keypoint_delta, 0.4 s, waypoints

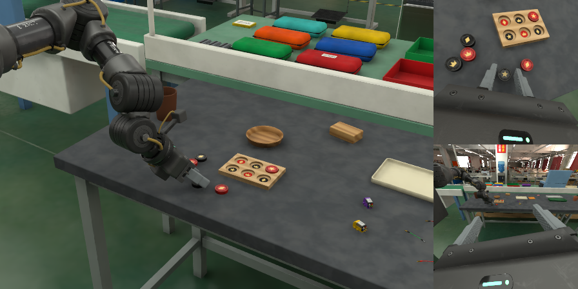R -280 318 247, 53 7 85, 83 -24 -50, 110. L -44 620 943, 59 73 35, 51 0 -86, 38. Camera 641, 0 50 87, 100 0 0

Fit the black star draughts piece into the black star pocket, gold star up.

R500500500 L500500500492500513507500487
